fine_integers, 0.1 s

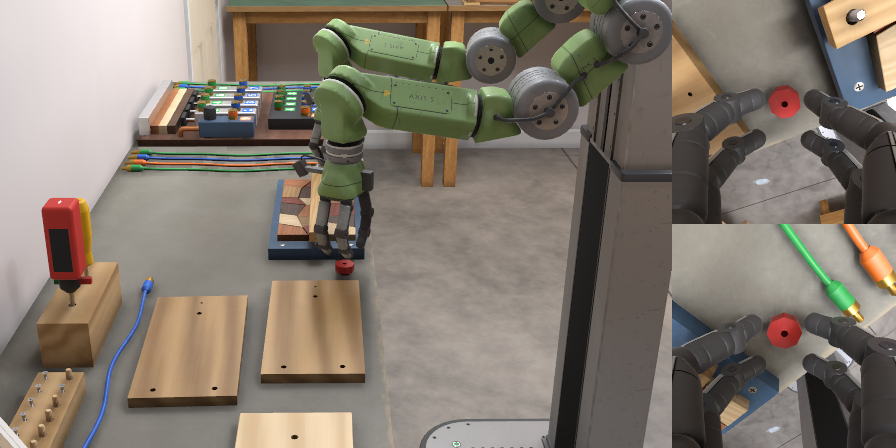R 414 -247 42, 0 0 -100, -69 -72 0, 31, tips 18 -23 146, 18 23 146, -18 23 146, -18 -23 146. L 404 199 55, 0 0 -100, -46 -89 0, 28, tips 19 22 147, 18 -22 147, -18 -23 147, -18 22 147. Base. Camera 424 1557 679, 0 -92 -40, -100 0 0
41436,-24692,4210,29112,-11753,-43,3063,1843,-2344,14610,1842,2318,14633,-1842,2302,14613,-1842,-2341,14600,40425,19870,5502,30511,-7400,-33,2818,1889,2205,14702,1842,-2212,14676,-1842,-2254,14690,-1842,2245,14672,0,0,0

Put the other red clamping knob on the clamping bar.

41423,-24648,2413,29113,-11770,-28,2496,1843,-1915,14571,1842,1756,14542,-1842,1789,14522,-1842,-1822,14509,40411,19871,4982,31248,-3015,-47,2800,1888,2189,14641,1842,-2188,14639,-1842,-2231,14652,-1842,2222,14623,-11,-8,0
